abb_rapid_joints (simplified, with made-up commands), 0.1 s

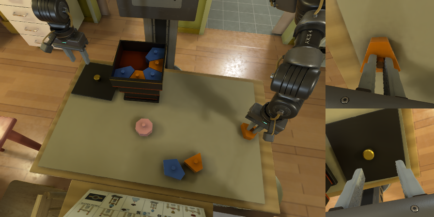R joints 128 41 -119 131 -70 19 3, 414 -277 154, 0 0 -100, -11 -99 0, 50. L joints 107 37 -126 72 -69 21 -86, 608 413 55, 0 0 -100, -51 -86 0, 12. Torso joints 641. Base. Camera 884 85 696, -46 -3 -89, -8 100 1
T_ROB_R: MoveAbsJ [128.4,41.1,-119.4,131.2,-69.6,19.4,2.7], v10, fine, tool0;
T_ROB_R: g_MoveTo 50.0;
T_ROB_L: MoveAbsJ [107.1,36.6,-126.5,71.9,-69.1,20.9,-85.8], v10, fine, tool0;
T_ROB_L: g_MoveTo 12.2;
Set_torso [640.6];
Set_base [0.0,0.0,0.0];

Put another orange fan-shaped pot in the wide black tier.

T_ROB_R: MoveAbsJ [128.4,41.2,-119.4,131.3,-69.6,19.4,2.7], v10, fine, tool0;
T_ROB_L: MoveAbsJ [108.5,36.8,-123.7,76.4,-71.4,19.5,-77.6], v200, fine, tool0;
T_ROB_L: g_MoveTo 9.3;
